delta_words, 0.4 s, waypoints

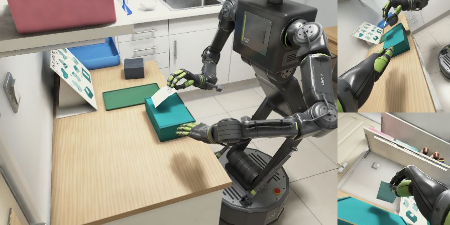R 1 622 1045, -78 26 -57, -27 -96 -7, 0, tips 15 45 123, 21 56 124, 4 58 124, -13 53 121, -28 55 109. L 97 706 759, -9 99 14, 56 17 -81, 29, tips 55 -104 74, 27 -143 97, 4 -153 102, -17 -145 97, -40 -123 85. Base. Camera 1589, -2 59 81, 100 3 0

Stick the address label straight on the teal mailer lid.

R right 6 down 18 away 7 tipnear 3 ccw 1t500506498i499496499m500498499r500500500l500500500 L left 3 away 6 tipaway 0 open 1t500500500i500501500m500500500r500500500l500501501 B500500500
